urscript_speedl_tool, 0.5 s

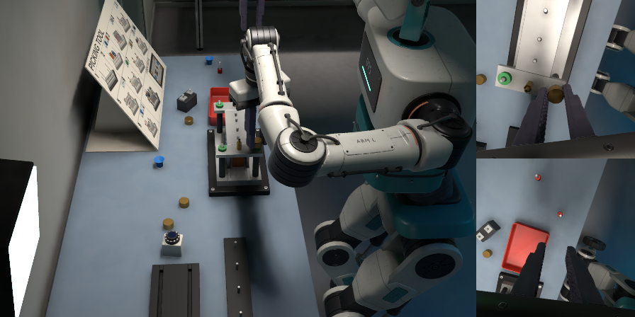R 48 753 1446, 0 100 0, 98 0 20, 32. L 57 835 1032, 0 100 0, 90 0 44, 24. Base. Camera 981, 1 65 76, 100 -2 0

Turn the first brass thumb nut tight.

speedl(in_tool([0.000, 0.000, 0.000, 0.00, 0.00, 0.00]), a=5) # right
rq_move(192) # right
speedl(in_tool([0.002, 0.001, 0.000, 0.00, 0.00, -0.06]), a=5) # left
rq_move(178) # left
set_base([0.000, 0.000, 0.000])
